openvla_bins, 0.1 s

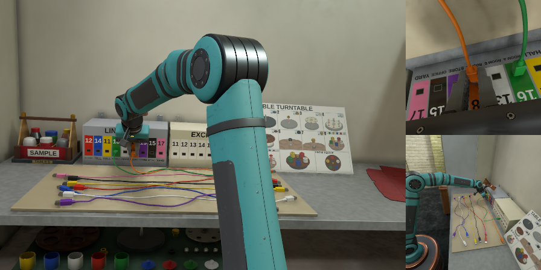R -253 60 1257, -11 69 71, -99 -5 -11, 14. Camera 381, 6 -98 -19

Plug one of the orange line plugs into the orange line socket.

128 128 130 128 128 128 0
